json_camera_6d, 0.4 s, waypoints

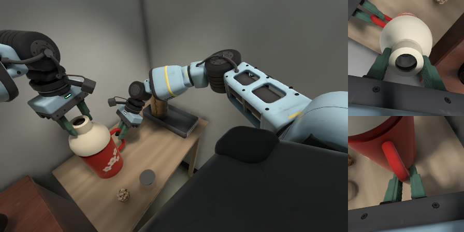R -230 81 577, -48 85 21, -68 -51 53, 14. L -281 24 409, 0 72 69, -25 67 -70, 52. Base. Camera 567, 0 -72 -70
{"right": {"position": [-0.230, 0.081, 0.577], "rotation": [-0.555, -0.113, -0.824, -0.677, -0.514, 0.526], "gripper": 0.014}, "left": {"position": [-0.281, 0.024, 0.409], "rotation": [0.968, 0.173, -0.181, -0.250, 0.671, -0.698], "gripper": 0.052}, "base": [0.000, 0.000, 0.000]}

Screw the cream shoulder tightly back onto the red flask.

{"right": {"position": [-0.230, 0.080, 0.577], "rotation": [-0.553, -0.116, -0.825, -0.673, -0.521, 0.525], "gripper": 0.000}, "left": {"position": [-0.280, 0.029, 0.412], "rotation": [0.967, 0.176, -0.186, -0.256, 0.670, -0.697], "gripper": 0.039}, "base": [0.000, 0.000, 0.000]}
